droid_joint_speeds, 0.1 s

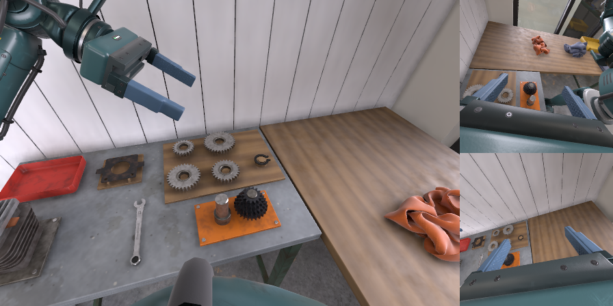R joints 81 115 -32 131 -71 69 25, 330 -385 408, 83 9 -56, 8 -100 -4, 110. L joints 70 30 -39 99 -69 85 -28, 429 21 320, -15 -83 -54, -99 14 6, 110. Torso joints 352. Base. Head -8 43. Camera 113 -12 477, 72 -10 -68, -14 -99 0

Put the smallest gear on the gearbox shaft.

[0.03, 0.03, -0.05, -0.01, 0.02, -0.02, -0.04, 0.00, 0.01, -0.01, -0.01, 0.00, -0.01, 0.00, 0.02, 0.00, 0.000, 0.046, -0.059, -0.11, 0.00, 0.00]
